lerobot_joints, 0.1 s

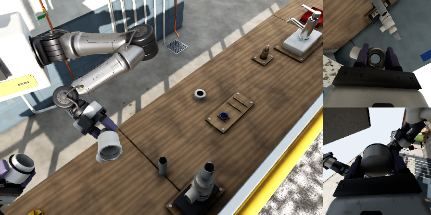R joints 50 9 -34 86 -39 56 -163, 538 39 288, -23 86 47, -4 47 -88, 67. L joints 112 54 -108 135 43 -104 57, 492 297 226, 72 48 -50, -2 74 68, 42. Torso joints 295. Base. Camera 934 282 901, -55 26 -80, 43 90 0
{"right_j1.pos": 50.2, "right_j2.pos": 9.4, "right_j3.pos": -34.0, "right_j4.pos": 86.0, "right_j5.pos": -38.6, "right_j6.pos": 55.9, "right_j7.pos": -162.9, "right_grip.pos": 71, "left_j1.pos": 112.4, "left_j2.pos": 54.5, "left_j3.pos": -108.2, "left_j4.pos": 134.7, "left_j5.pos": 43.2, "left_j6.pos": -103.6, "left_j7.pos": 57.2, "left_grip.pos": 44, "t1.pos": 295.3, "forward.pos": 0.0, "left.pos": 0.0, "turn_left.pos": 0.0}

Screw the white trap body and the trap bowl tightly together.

{"right_j1.pos": 50.2, "right_j2.pos": 9.4, "right_j3.pos": -34.0, "right_j4.pos": 86.0, "right_j5.pos": -38.6, "right_j6.pos": 55.9, "right_j7.pos": -162.9, "right_grip.pos": 61, "left_j1.pos": 119.6, "left_j2.pos": 54.1, "left_j3.pos": -108.4, "left_j4.pos": 135.8, "left_j5.pos": 45.3, "left_j6.pos": -95.6, "left_j7.pos": 36.0, "left_grip.pos": 34, "t1.pos": 295.3, "forward.pos": 0.0, "left.pos": 0.0, "turn_left.pos": 0.0}
